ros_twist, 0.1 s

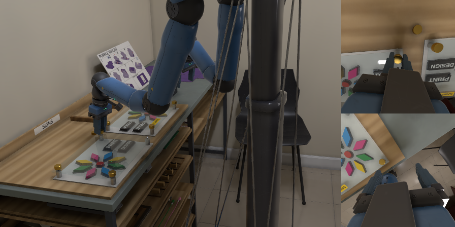R 398 -438 972, 21 -15 -97, -27 -96 9, 94. L 569 65 886, 17 -2 -98, -12 -99 0, 24. Base. Camera -429 1335 1533, 43 -83 -35, -90 -44 -5

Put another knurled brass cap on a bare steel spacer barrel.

right_twist: {linear: {x: 0.000, y: 0.000, z: 0.000}, angular: {x: 0.00, y: 0.00, z: 0.00}}
right_gripper: {position: 0.094}
left_twist: {linear: {x: 0.000, y: 0.000, z: 0.000}, angular: {x: 0.00, y: 0.00, z: 0.00}}
left_gripper: {position: 0.034}
cmd_vel: {linear: {x: 0.000, y: 0.000}, angular: {z: 0.00}}
